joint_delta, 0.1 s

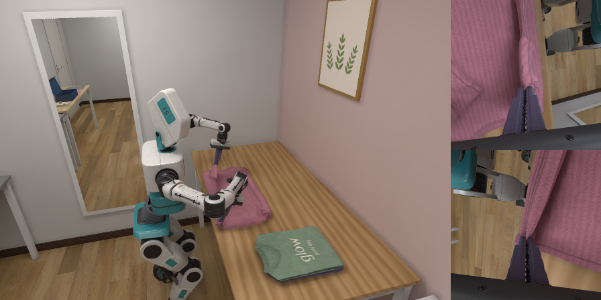R joints 98 58 -102 115 113 -97 -33, 303 -254 59, -42 0 -91, 91 0 -42, 3. L joints 110 48 -101 104 116 -100 -34, 380 227 141, -26 0 -97, -97 0 26, 3. Torso joints 281. Base. Camera 64 -1458 1050, 20 88 -43, 97 -24 -3

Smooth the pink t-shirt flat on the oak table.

R514508483522506510509499 L500500500499500499500499 B510500500
